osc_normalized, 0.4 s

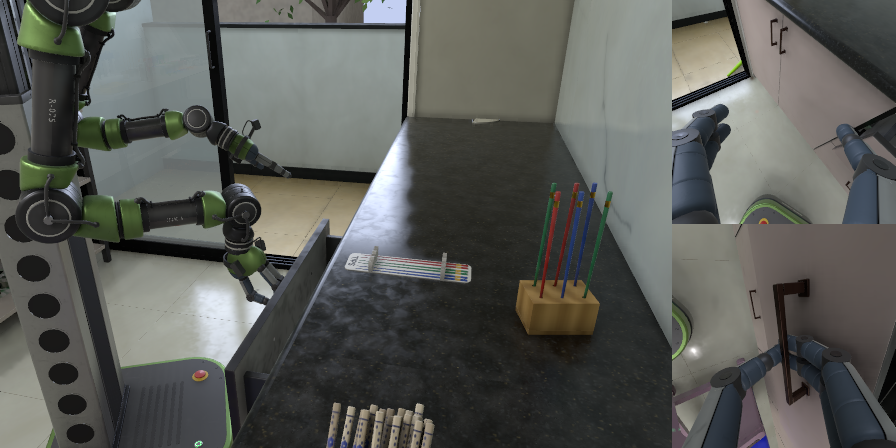R 370 -203 83, 49 -24 -84, 75 -36 55, 0, tips 0 -5 143, 12 3 145, -12 3 146. L 419 218 254, 70 32 -64, 42 -91 0, 119, tips 0 68 146, 12 -67 147, -12 -67 147. Base. Camera 299 -1199 727, 19 89 -42, 98 -21 -1

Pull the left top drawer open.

[-0.498, 0.235, -0.001, 0.042, 0.111, -0.002, 1.00, 0.000, 0.000, 0.000, 0.000, 0.000, 0.000, 0.000, 0.000, 0.000, 0.003, -0.001, -0.001, 0.000, 0.000, 0.000, -0.89, 0.000, 0.000, 0.000, 0.000, 0.000, 0.000, 0.000, 0.000, 0.000, 0.000, 0.000, 0.000]
